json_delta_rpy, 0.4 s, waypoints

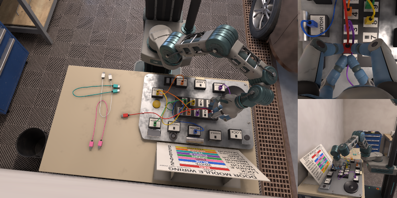R 473 301 111, 0 -41 -91, -73 63 -28, 12, tips 0 -22 156, 23 0 156, 0 9 151, -10 0 151. Base. Camera 830 6 1074, -38 -3 -93, -11 99 1

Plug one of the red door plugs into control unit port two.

{"arm": {"position": {"x": -1.7, "y": -16.5, "z": -23.0}, "rotation": {"roll": -8.3, "pitch": 0.6, "yaw": 0.9}, "grip": 0.00, "thumb": {"thumb_x": 0.0, "thumb_y": 12.0, "thumb_z": -5.0}, "index": {"index_x": -19.0, "index_y": 0.0, "index_z": -9.0}, "middle": {"middle_x": 0.0, "middle_y": -6.0, "middle_z": -3.0}, "ring": {"ring_x": 6.0, "ring_y": 0.0, "ring_z": -3.0}}}
